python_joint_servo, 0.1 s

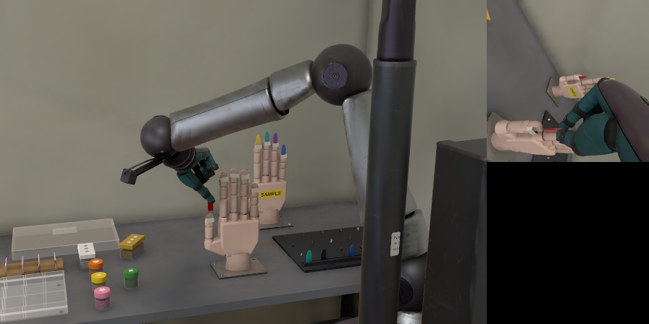R joints -31 23 14 89 -62 81 67, 511 174 181, -3 -58 -82, 96 -24 13, 0, tips 15 40 125, 16 52 126, 6 45 63, -10 42 56, -22 41 51. Torso joints 538. Camera -708 657 616, 88 -40 -27, -42 -91 1
arm.servo_j([-0.544, 0.409, 0.245, 1.556, -1.082, 1.409, 1.174])
arm.gripper.move(0.000)
arm.move_thumb(0.015, 0.040, 0.125)
arm.move_index(0.016, 0.052, 0.126)
arm.move_middle(0.006, 0.045, 0.063)
arm.move_ring(-0.010, 0.042, 0.056)
arm.move_little(-0.022, 0.041, 0.051)
torso.move(0.538)

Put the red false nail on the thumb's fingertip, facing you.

arm.servo_j([-0.542, 0.388, 0.247, 1.603, -1.099, 1.360, 1.212])
arm.move_thumb(0.016, 0.051, 0.122)
arm.move_index(0.018, 0.043, 0.123)
arm.move_ring(-0.011, 0.042, 0.056)
arm.move_little(-0.021, 0.040, 0.052)
